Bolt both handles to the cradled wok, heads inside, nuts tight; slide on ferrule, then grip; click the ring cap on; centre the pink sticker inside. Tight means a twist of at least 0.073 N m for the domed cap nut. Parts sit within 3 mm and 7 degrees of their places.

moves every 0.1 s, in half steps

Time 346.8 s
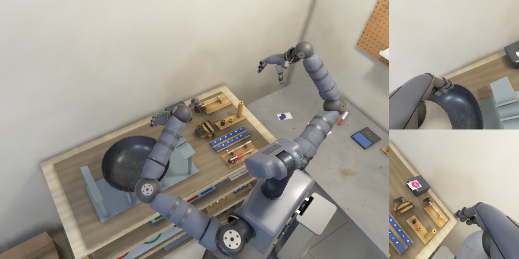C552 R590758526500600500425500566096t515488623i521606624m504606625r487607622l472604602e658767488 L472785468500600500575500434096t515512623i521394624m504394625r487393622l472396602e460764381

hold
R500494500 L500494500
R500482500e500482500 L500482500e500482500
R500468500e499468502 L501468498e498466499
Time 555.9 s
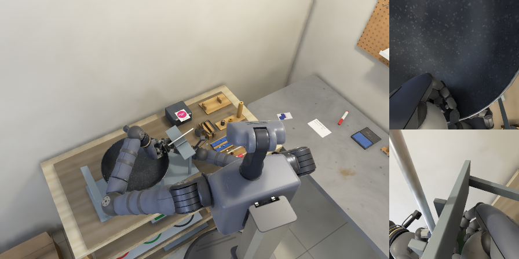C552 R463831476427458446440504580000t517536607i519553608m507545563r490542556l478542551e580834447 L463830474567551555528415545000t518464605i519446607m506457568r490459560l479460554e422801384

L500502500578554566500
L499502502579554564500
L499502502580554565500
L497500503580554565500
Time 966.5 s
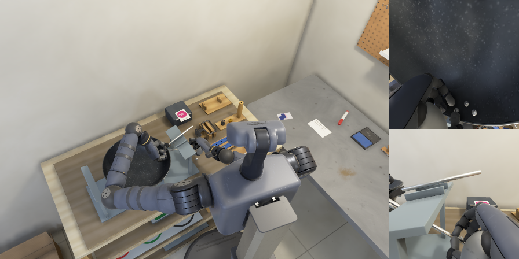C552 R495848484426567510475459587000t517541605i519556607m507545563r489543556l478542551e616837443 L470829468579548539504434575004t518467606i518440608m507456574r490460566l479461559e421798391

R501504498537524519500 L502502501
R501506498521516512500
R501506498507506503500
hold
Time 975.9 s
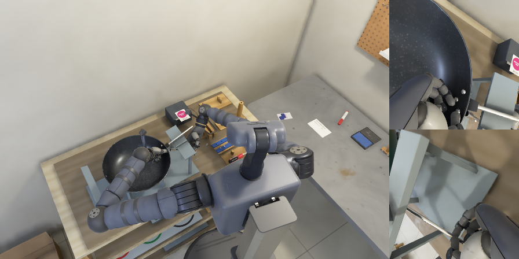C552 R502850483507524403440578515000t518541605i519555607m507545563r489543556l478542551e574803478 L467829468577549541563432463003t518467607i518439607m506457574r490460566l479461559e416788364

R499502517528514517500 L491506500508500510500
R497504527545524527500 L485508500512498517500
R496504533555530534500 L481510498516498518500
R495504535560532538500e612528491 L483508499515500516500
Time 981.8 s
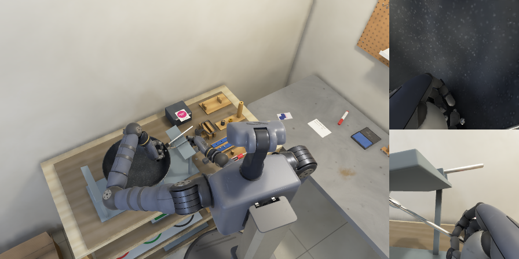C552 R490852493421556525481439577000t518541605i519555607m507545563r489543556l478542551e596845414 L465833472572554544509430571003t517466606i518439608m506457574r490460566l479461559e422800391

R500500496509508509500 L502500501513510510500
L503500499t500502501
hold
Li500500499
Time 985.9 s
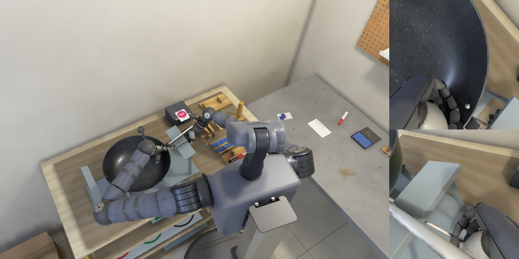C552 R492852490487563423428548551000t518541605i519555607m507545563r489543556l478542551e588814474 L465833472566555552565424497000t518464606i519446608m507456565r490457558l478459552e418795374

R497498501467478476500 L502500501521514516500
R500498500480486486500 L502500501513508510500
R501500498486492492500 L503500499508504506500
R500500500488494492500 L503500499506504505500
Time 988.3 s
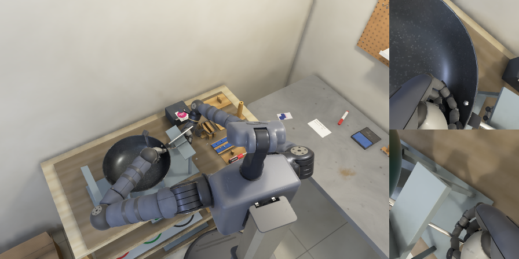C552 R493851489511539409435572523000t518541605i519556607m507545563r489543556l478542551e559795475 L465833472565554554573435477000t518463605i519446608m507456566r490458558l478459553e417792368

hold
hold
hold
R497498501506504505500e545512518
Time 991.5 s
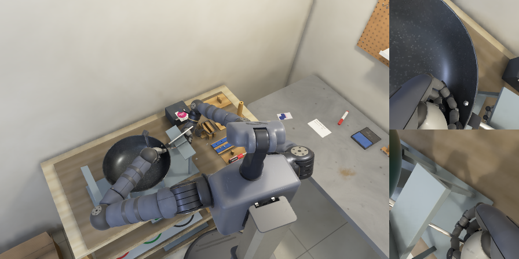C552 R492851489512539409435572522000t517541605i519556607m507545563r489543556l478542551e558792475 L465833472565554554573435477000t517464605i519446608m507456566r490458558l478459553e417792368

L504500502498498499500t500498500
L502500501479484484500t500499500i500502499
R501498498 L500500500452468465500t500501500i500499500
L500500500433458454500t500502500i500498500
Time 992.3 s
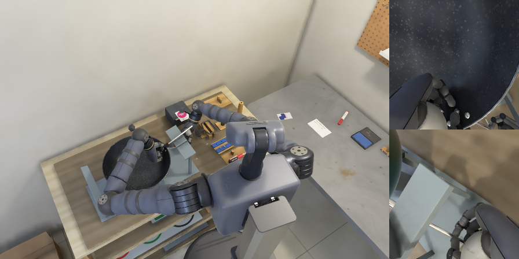C552 R492851490507545411432568529000t517541605i519556607m507545563r489543556l478542551e566794479 L465833471569556547535418546003t517467605i518441608m507456568r490459560l478459554e420798384

R506498496517512512500 L503496499482488487500m500500506l501502503
R503498499515512511500 L502498501482490487500m500500504r500500502l501501504
R500500500514512513500 L498500499483490488500r500500502l500500502
R498500499516510514500 L498500499483488488500m500500502r500500502l500500502
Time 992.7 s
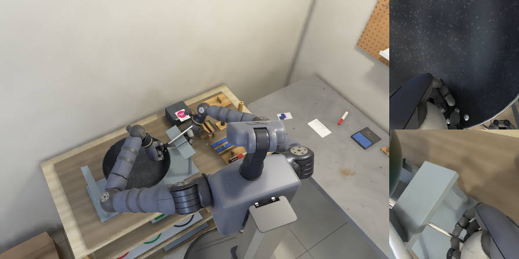C552 R492851490495555417430557543000t517541605i519556607m507545563r489543556l478542551e581798483 L465833471570555545523423559003t517466606i518439608m507457573r490459563l478460557e421799388

R501498498517510512500e548500511 L500500500482488487500r500500502
R503498499523516517500 L502498501485492489500r500500502l501501502
R504500502539526526500 L500498500494496495500
R505500498549534533500 Lr500500501
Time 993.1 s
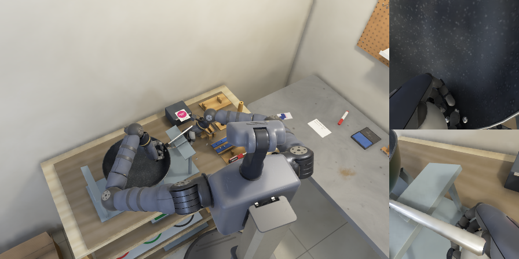C552 R492852491474571435432534565000t517541605i519556607m507545563r489543556l478542551e596799485 L465833471571555544515427566003t517466606i518439608m507456574r490459565l479461559e422799390

R503496493546530534500e579506496
R500494491537524530500
R498498495534522526500 L500502500
R499500497532522526500e534570454
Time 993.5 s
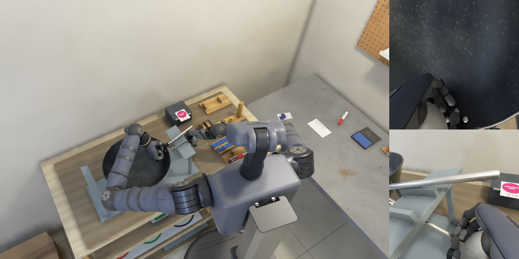C552 R491852490448577464441499581000t517541605i519556607m507545563r489543556l478542551e609804482 L465833471571555544515427566003t517466606i518439608m507456574r490459566l479461560e422799390

R499500497534522526500
R501498498538526528500
R501498498541528530500 Lt501501500
R500500500539526526500
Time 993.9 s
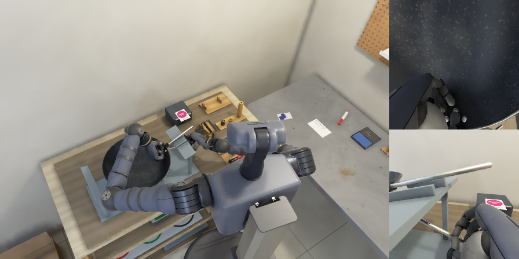C552 R490851491429570496461465585000t517541605i519555607m507545563r489543556l478542551e614825463 L465833471571555544515427566004t518467606i518439608m507456574r490459566l479461560e422799390

R498502499530520520500
R500502500523516517500e484554414
R500502500519514515500 L502500501
R498502499518514515500 L502500501
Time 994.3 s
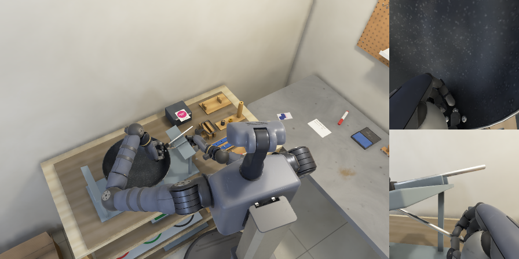C552 R490851492422560516476447581000t517541605i519555607m507545563r489543556l478542551e611838443 L465833471571555544515427566004t518467606i518439608m507456574r490459566l479461560e422800390

R498500499518514513500
R498498499520512514500 L502502501t499500500
R498496499519512515500
R501504498514510508500
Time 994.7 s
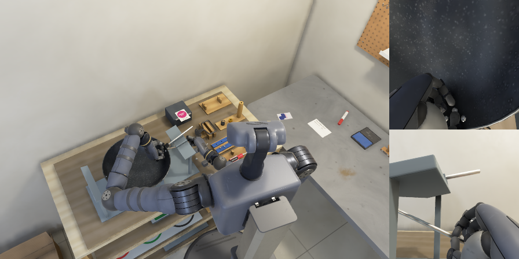C552 R490851492418549530488435575000t517541605i519555607m507545563r489543556l478542551e600845419 L465833472571555544515427566004t517466605i518439608m507456574r490459566l479461560e422800390

Lt500500501
R500502500 Lt500500501
hold
hold
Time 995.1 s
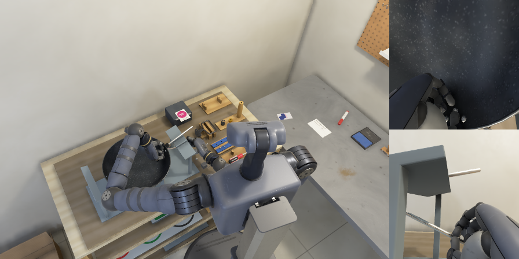C552 R490851492419549532489433574000t517541605i519555607m507545563r489543556l478542551e594845411 L465833471571555544515427566003t517466606i518439608m507456574r490459566l479461560e422800390

hold
hold
Lt501501501
hold
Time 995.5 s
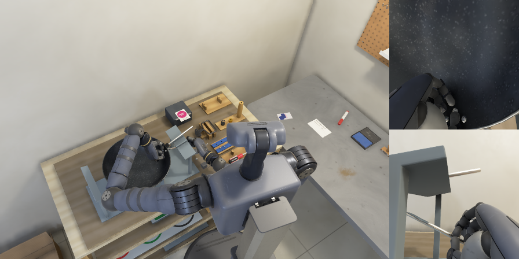C552 R490851492419549532489433574000t517541605i519555607m507545563r489543556l478542551e594845411 L465833471571555544515427566003t517466606i518439608m507456574r490459566l479461560e422800390

hold
R501500498 L503500499502498496500
R499500497 L503500499504496495500
Re508500510
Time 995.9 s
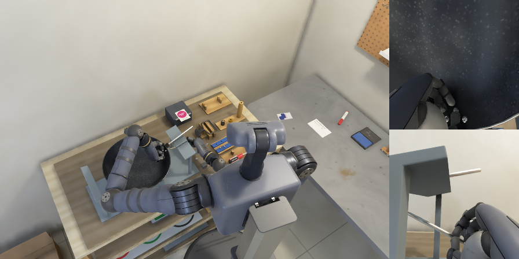C552 R490851492419549532490434574000t517541605i519555607m507545563r489543556l478542551e594845410 L466833471571552547512425565003t518466606i518439608m507456574r490459566l479461560e422800389

Lt500501501
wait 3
Lt499502500
hold
hold
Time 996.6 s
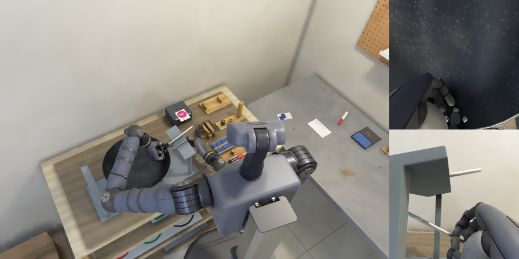C552 R490851492419549532489434574000t517541605i519555607m507545563r489543556l478542551e595845412 L466833471571552547512425565004t517467606i518439608m507456574r490459566l479461560e422800388

Lt500496500i501505500
hold
L502502501
Lt500502500i500505500
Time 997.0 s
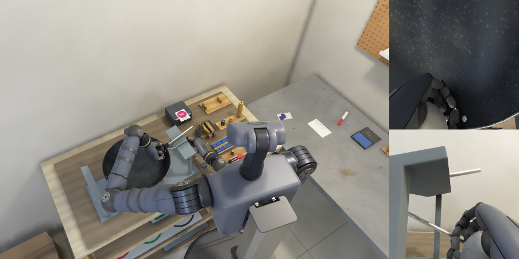C552 R490851492419549532489433574000t517541605i519555607m507545563r489543556l478542551e595845412 L466833471571552547512425565000t517465606i519444608m507456574r490459566l479461560e422800388

Li499500500
Lt501499499i500501499m500500499l500500499
L502500501t501496498i501502498m500500497r500500497l500500497
Lt501497499l501500497
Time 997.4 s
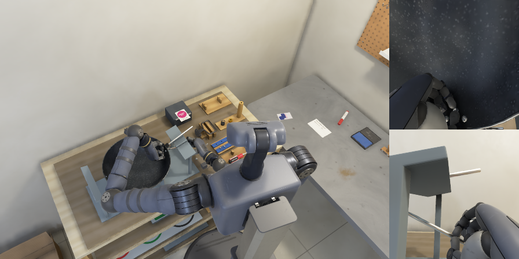C552 R490851492419549532489434574000t517541605i519555607m507545563r489543556l478542551e595845412 L466833471571552547512425565000t518465605i519445607m507456572r490459564l478461558e422800388

Lt500497499i500503499m500500497r500500497
Lm500500497r500500497l501499498
Lm500500497l500500498
Lm500500497r500500497l500500498
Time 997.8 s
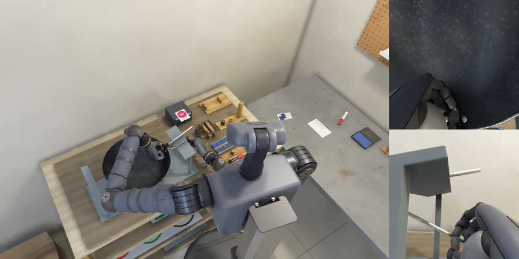C552 R490851492419549532489434574000t517541605i519555607m507545563r489543556l478542551e595845412 L466833471571552547512425565000t517464605i519446607m507456569r490460561l479461555e422800388

Lt501497499i501503499m500500497r500499498l500499498
hold
hold
R496490498493494497500t505522485e557492592 L502500501505504502500
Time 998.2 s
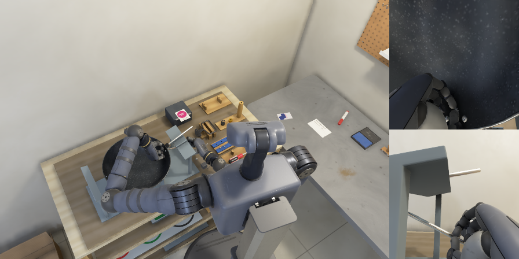C552 R490851492419549532489434575000t517541605i519555607m507545563r489543556l478542551e595845412 L465833471571552547513425565000t517464605i520446607m507456566r490459559l479459553e422800388

R498494499484488491500e590478655 L502500501510506507500
R502504501481486485500 L505502504514508508500
R502504501479486484500 L505502502514508508500
R499498497481486485500 L503502499512508508500
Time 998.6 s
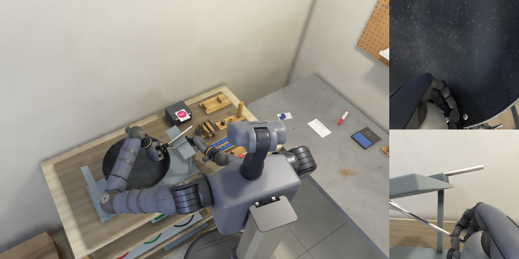C552 R490852492422560516476447581000t517541605i519555607m507545563r489543556l478542551e610840440 L465833471571552548521420557000t518464605i520446607m507456566r490459559l479459553e421799386

R499498497481486485500 L503502499512508508500
R500498500480486486500 L502500501513508510500
R499496502473482481500 L502500501517512512500
R500496500465476475500 L502502501522516514500
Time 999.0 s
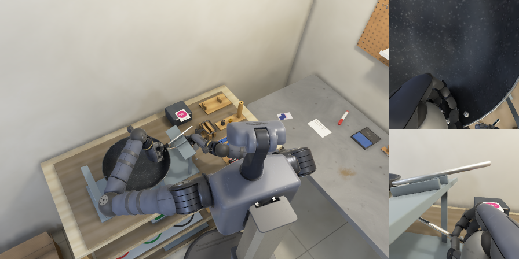C552 R490852491430571495460466585000t517541605i519555607m507545563r489543556l478542551e613829459 L465833471570552548531417545000t518464605i520446607m507456566r490459559l479459553e420799384

R500496500460472473500e497384624 L502502501525516518500
R498498499460474473500 L502502501525516518500
R499496502465476475500 L502500501522514514500
R499494502469478477500 L502500501518512513500
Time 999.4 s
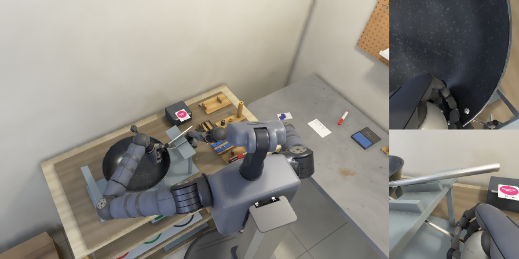C552 R491852490448577464441498581000t517541605i519555607m507545563r489543556l478542551e611805481 L465833471569552549545415527000t518464605i520446607m507456566r490459559l479459553e419797379

R499494502470480478500 L502500501518512513500
R498496504470482480500e460438530 L502500501520512514500
R498498505465480475500e455486508 L500500500521514516500
R499498502457474470500 L500500500527518519500
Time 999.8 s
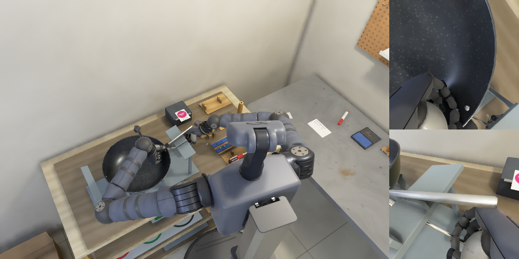C552 R491852490469573439433529568000t517541605i519555607m507545563r489543556l478542551e602793488 L465833472569552550556418509000t518464605i520446607m507456566r490459559l479459553e418796376

R499498497453468468500 L500500500529518519500
R497496497459472475500 L500500500525516518500e494484475
R497496497471480482500 L500500500517512512500
R498498499480486486500 L503500499512508508500
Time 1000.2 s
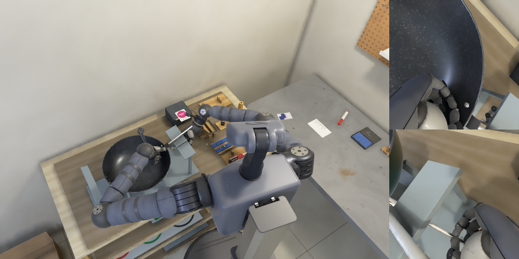C552 R492851489494557418430556544000t517541605i519555607m507545563r489543556l478542551e585793486 L465833472568552551565425489000t518464605i520446607m507456566r490459559l479459553e417793370

R500498500482488487500 L503500499512506508500
R498498499482488487500 L502500501511506509500
R498500499483488488500 L502500501511508509500
R497502501483488488500 L502500501512508508500
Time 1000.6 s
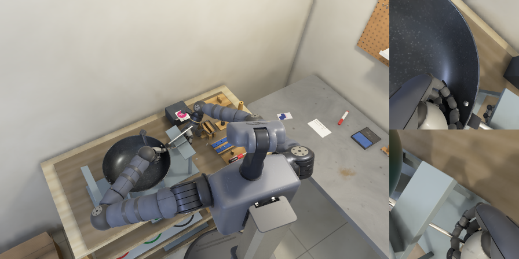C552 R492851489507545411433568529000t517541605i519555607m507545563r489543556l478542551e572793482 L465833472568552552569431479000t518464605i520446607m507456566r490459559l479459553e417792368

R499500497483490488500 L503500499510506507500
R500498496490494493500
hold
L504500502500500500500
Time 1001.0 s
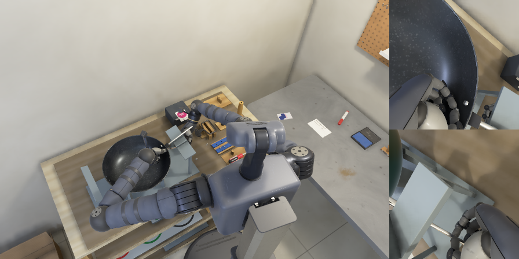C552 R493850489512539409435572522000t517541605i519555607m507545563r489543556l478542551e559791477 L465833472568551553570433475000t518464605i520446607m507456566r490459559l479459553e417792367

hold
hold
L500500500472482479500t500499500r500499499
L501500498444462459500i500501500r500500499
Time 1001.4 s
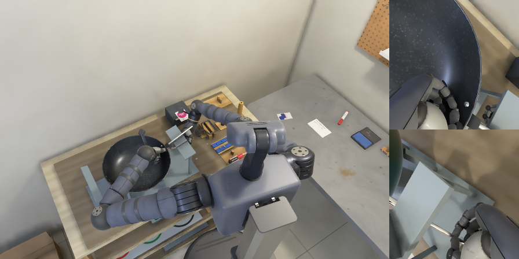C552 R493850489512539409435572522000t517541605i519556607m507545563r489543556l478542551e559791477 L465833471568551552564424491000t518464605i520446607m507456566r490458559l479459553e417793368

L503498499428454450500t500501500i500499500r500501500
R499502502502502501500 L504496500428456450500t501502500i500497500r500500501
R499502502508506506500 L504496500447468463500t501503500i500496500
R502500501515510511500 L503498499466480478500t500503500
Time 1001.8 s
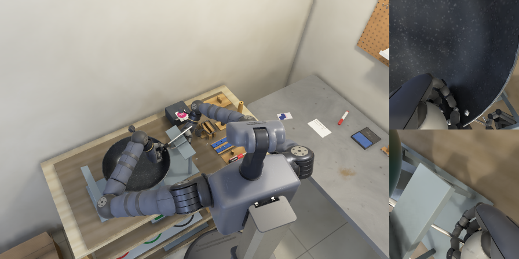C552 R492851489509543410433569527000t517541605i519555607m507545563r489543556l478542551e564792479 L465833471570552549534415541002t518466605i520443607m507456566r490459560l479459553e419798381

R505498498518512513500 L501498498476486485500t499500500i499497500m500500503r500500502l500500502
R503498497518512513500 L503498499480486486500t499500501m500500505l500500503
R503500499518512515500 L501498498480486486500i499498500m500500506r500500503l500500503
R500500500518512515500 L498500499481488485500m499500505
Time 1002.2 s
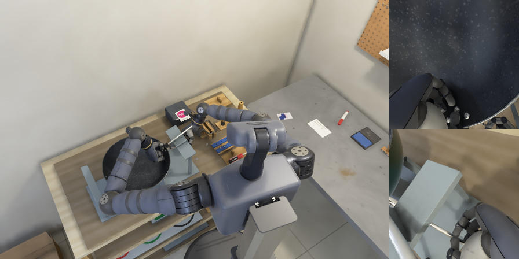C552 R492851489496555417430558542000t517541605i519555607m507545563r489543556l478542551e581794485 L465833471571552548521420557003t518467606i518440607m507456572r490459562l478459556e421799385

R500498500516514514500 L500498500481488485500r500500502l500500502
R503500499523518517500 L502498501483490488500r500500502
R504500500539526526500e584492514 Lm500500501
R504500500549532533500 Lr500500502l500501501
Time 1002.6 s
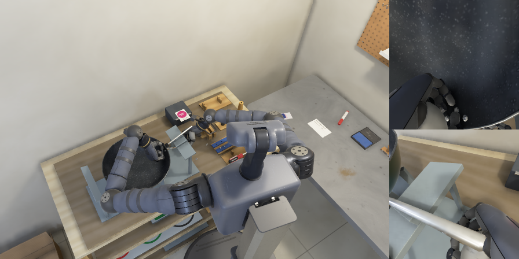C552 R492852490474571435432534564000t517541605i519555607m507545563r489543556l478542551e595793487 L465833471572552547512425565004t517467606i518439607m506457574r490459564l478460558e421800388

R502496495542528532500e567482508 Lr500501501
R500494491532520527500 Lr500501501
R498498495528518521500e535532485 Li499500501l501501501
R497500497528518521500
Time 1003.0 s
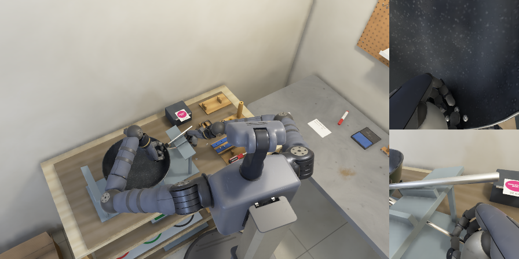C552 R491852490451577459439504579000t517541605i519555607m507545563r489543556l478542551e607794487 L465833471572552547512425564004t517467606i518440608m506457574r490460566l479461559e421800388

R499498497528518521500
R503498499531522523500
R500498500536524527500
R500500500540526529500
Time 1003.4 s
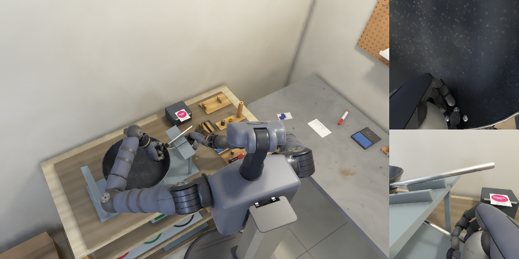C552 R490852491433573487454474585000t517541605i519555607m507545563r489543556l478542551e613815473 L465833471572552547512425564004t517467606i518439608m506457574r490460566l479461560e421800388

R500502500540526529500e502606384
R501502498533522524500
R501502498525518518500
R500502500521516516500 L502502501
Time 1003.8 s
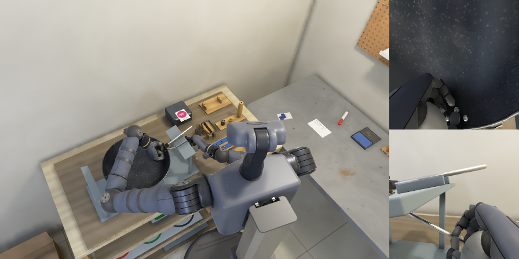C552 R490851491423562513473449582000t517541605i519555607m507545563r489543556l478542551e613833452 L465833471572552547512424564004t517467606i518440608m506457574r490460566l479461560e421800388

R500500500523514517500
R500500500523514517500 L504502502
R501502498521516516500e464532409 Li500499500
R501504498515510511500
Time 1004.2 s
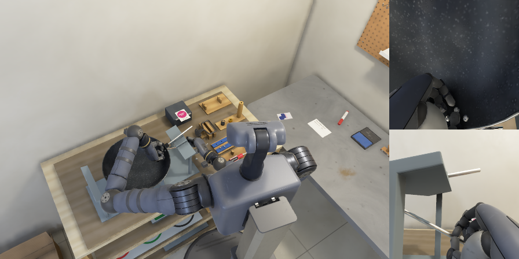C552 R490851492419550530488435575000t517541605i519555607m507545563r489543556l478542551e607842431 L465833471572552547512424564003t517467606i518440607m506457574r490460566l479461560e421800388

hold
hold
hold
hold
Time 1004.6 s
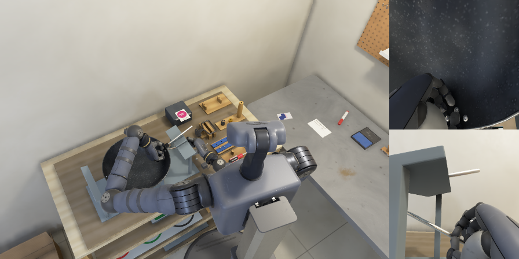C552 R490851492418548531489434574000t517541605i519555607m507545563r489543556l478542551e606843429 L466833471572552547512425564003t517467606i518440607m506457574r490460566l479461560e421800388

hold
hold
L502502501497500501500t500500501i499499502
hold
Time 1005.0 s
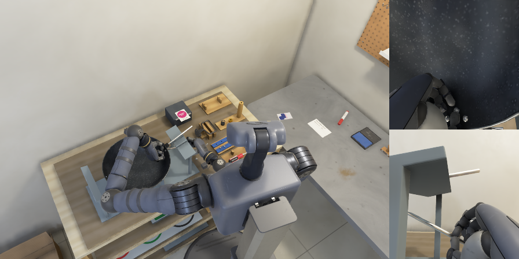C552 R490851492418548531489434574000t517541605i519555607m507545563r489543556l478542551e606843429 L465833471571552547512425565003t517467606i518440607m506457574r490460566l479461560e422800388

L502500501i499498502
hold
hold
L501502503
hold
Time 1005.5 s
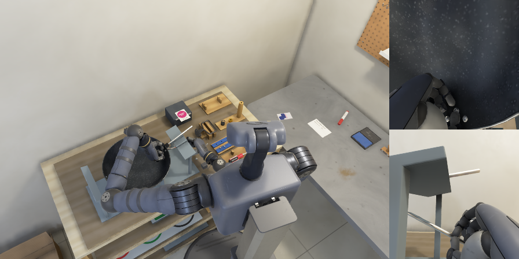C552 R490851492418548532489434574000t517541605i519555607m507545563r489543556l478542551e606843429 L465833471571553546512425565003t517466607i518440608m506457574r490460566l479461560e422800388

hold
hold
R500498500500500500500 Lt500496500i500505500
hold
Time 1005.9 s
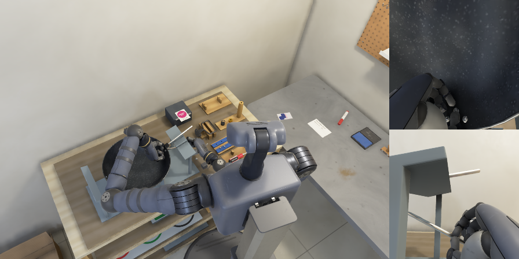C552 R490851492418548532489433574000t517541605i519555607m507545563r489543556l478542551e606843429 L465833471571553547512425565001t517465607i518441608m506457574r490460566l479461560e422800389

Lt500501500i501505500
L504502502i501505500
Li501505500
Lt501499499i500501499
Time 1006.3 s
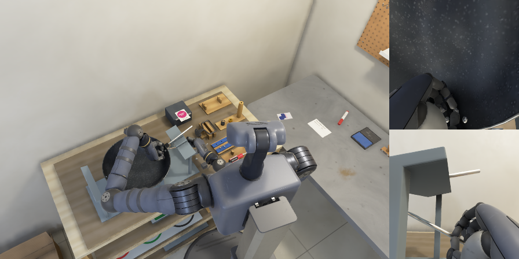C552 R490851492418548532489433574000t517541605i519555607m507545563r489543556l478542551e606843429 L465833471571553546512425565000t517467606i519447608m506457574r490460566l479461560e422800389

Lt501496498i500502498m500500497r500500497l500500498
Li500501498
Lt500496499i500503499m500500497r500500497l501500497
Lm500500497r500500497
